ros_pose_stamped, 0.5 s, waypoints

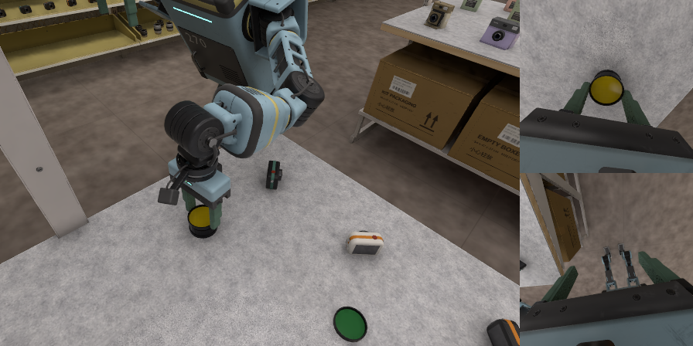R 431 32 282, 0 0 -100, 0 -100 0, 110. L 601 480 47, 0 0 -100, 1 -100 0, 58. Camera 865 795 551, -59 -41 -69, -62 78 6
right_pose: {position: {x: 0.4309, y: 0.0322, z: 0.2818}, orientation: {x: -1.000, y: 0.000, z: 0.000, w: 0.000}}
right_gripper: {position: 0.1100}
left_pose: {position: {x: 0.6014, y: 0.4797, z: 0.0467}, orientation: {x: -1.000, y: -0.006, z: 0.000, w: 0.000}}
left_gripper: {position: 0.0583}

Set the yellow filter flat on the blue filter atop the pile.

right_pose: {position: {x: 0.4308, y: 0.0322, z: 0.2818}, orientation: {x: -1.000, y: 0.000, z: 0.000, w: 0.000}}
left_pose: {position: {x: 0.5996, y: 0.4782, z: 0.0408}, orientation: {x: -1.000, y: -0.001, z: 0.000, w: 0.000}}
left_gripper: {position: 0.0505}
